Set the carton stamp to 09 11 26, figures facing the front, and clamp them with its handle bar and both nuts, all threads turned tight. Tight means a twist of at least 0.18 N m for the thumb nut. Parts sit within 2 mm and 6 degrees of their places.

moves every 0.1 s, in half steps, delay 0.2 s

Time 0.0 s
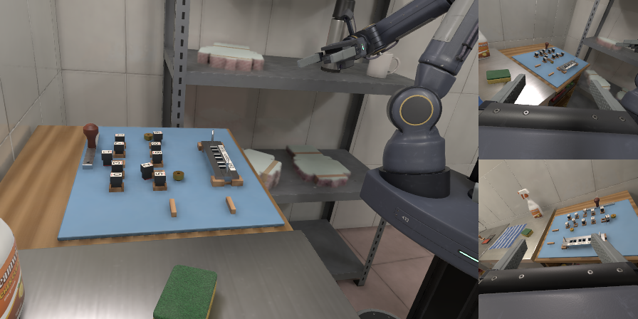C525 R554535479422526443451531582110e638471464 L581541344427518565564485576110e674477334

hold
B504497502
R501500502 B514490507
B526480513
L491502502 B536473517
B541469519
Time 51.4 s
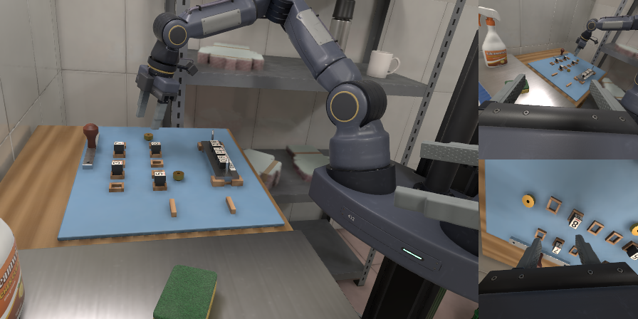C525 R449582462476597500566516427058e530502500 L555541338421518559557485581110e649477336

R401498482479564516500e445538467
R409500483479558516500
R425502487481548515500
R451502492487532510500
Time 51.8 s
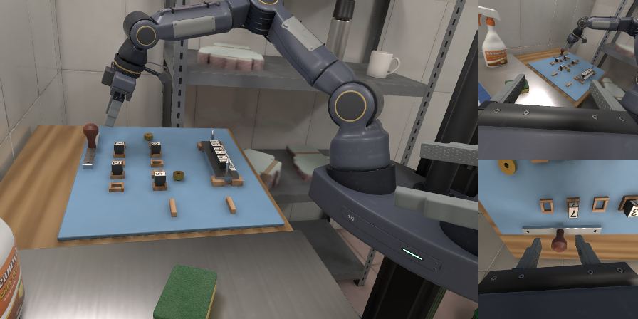C525 R427582458465594500522508403058e518510493 L555541338421518559557485581110e649477336

R476502495492518506500
R493500498
hold
hold
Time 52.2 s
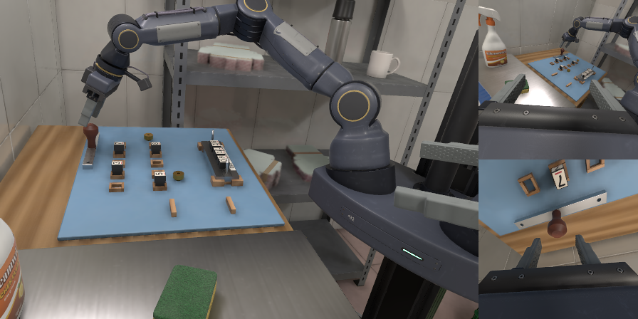C525 R417583456459591500500500400058e512514488 L555541338421518559557485581110e649477336

R503498500
R503508500
R503526500
R503536500
R503536500
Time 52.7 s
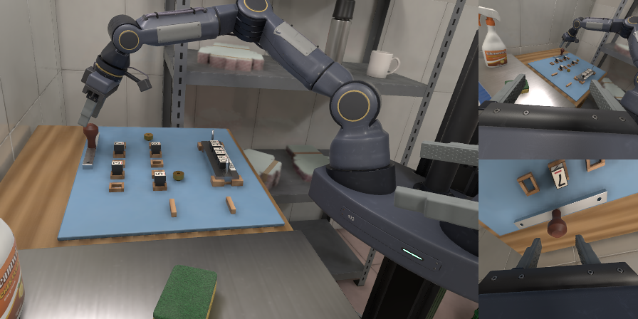C525 R417583456459591500500500400058e512515488 L555541338421518559557485581110e649477336

R503528500
R503516500
R503506500
hold
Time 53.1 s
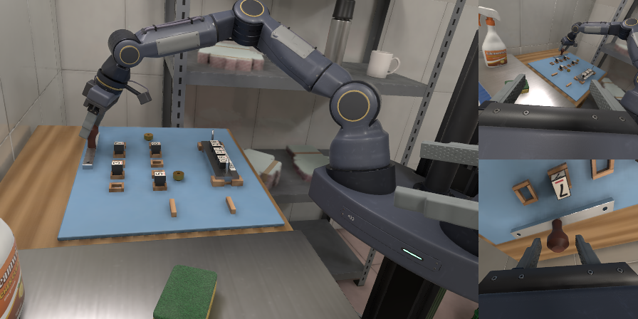C525 R417591456459591500500500400058e510517488 L555541338421518559557485581110e649477336

hold
R503498500500500500472
hold
hold
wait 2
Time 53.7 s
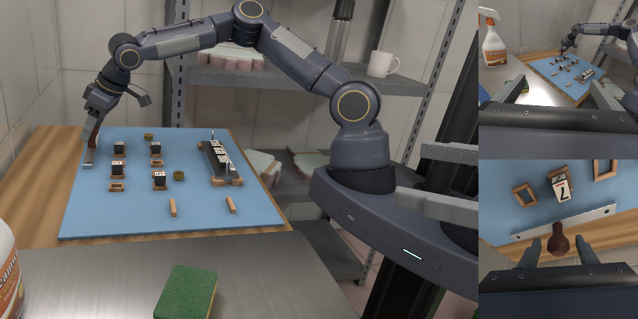C525 R417592456459591500500500400058e510518488 L555541338421518559557485581110e649477336

hold
hold
hold
R502494499500500500493e500506503
R502482499500500500504
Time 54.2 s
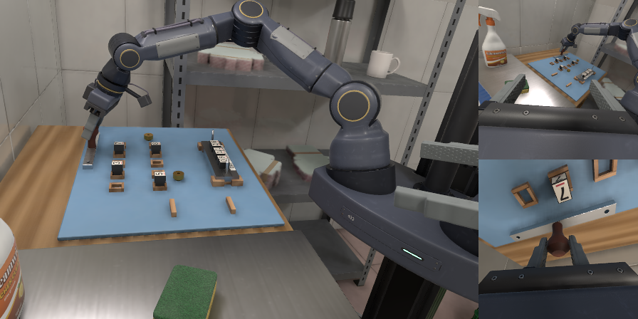C525 R417592456459591500500500400035e510518488 L555541338421518559557485581110e649477336

R503468500
R510458500
R523458500
R551456501
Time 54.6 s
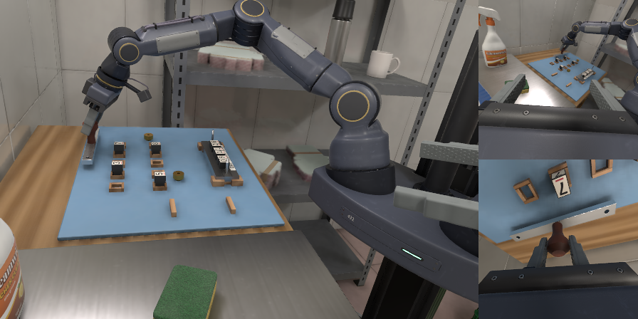C525 R418588456459591500500500400035e511517489 L555541338421518559557485581110e649477336

R580458499
R598464500e570432522
R604472498e573432517
R604478498e574432504
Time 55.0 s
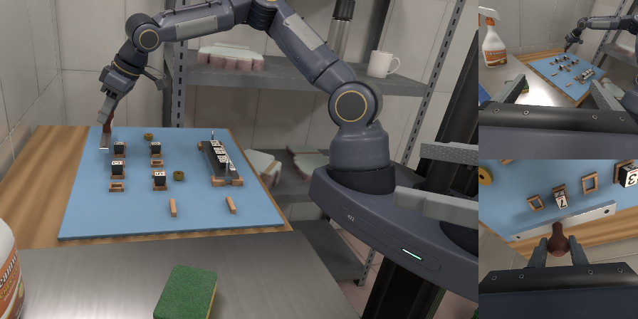C525 R430580456459591500500500400035e519507491 L555541338421518559557485581110e649477336

R606482497e580430492
R604484498e583432480
R606486500
R606488500
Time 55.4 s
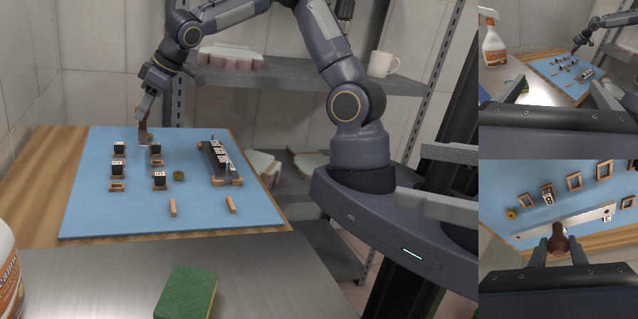C525 R452576456459591500500500400035e536491493 L555541338421518559557485581110e649477336

R603490500
R592496498
R577498499
R568494501
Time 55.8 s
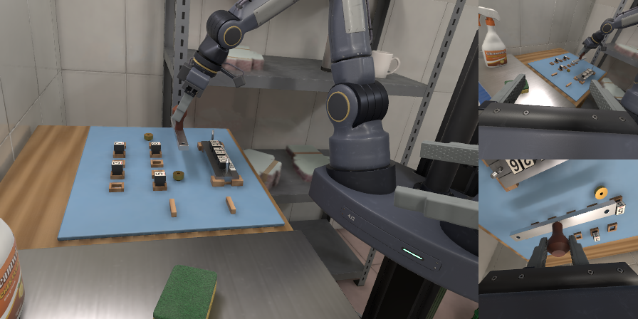C525 R475574456459591500500500400035e556475479 L555541338421518559557485581110e649477336

R574494501
R581498501
R564500502
R542502503
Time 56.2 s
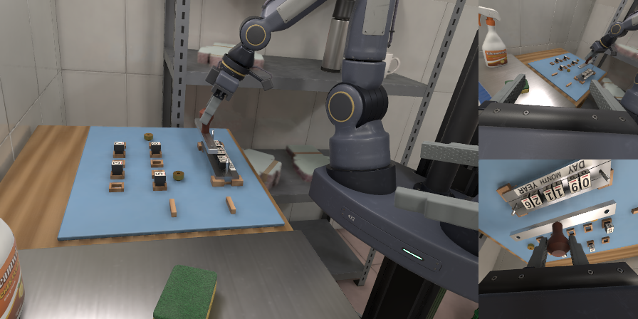C525 R491574456459591500500500400035e571468457 L555541338421518559557485581110e649477336

R520504503
hold
R501498502
hold
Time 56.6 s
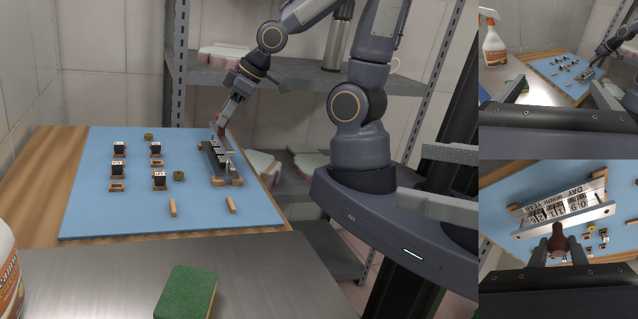C525 R498575456459591500500500400035e579467454 L555541338421518559557485581110e649477336

hold
R501504502
R501510502
R503514500
R503516500
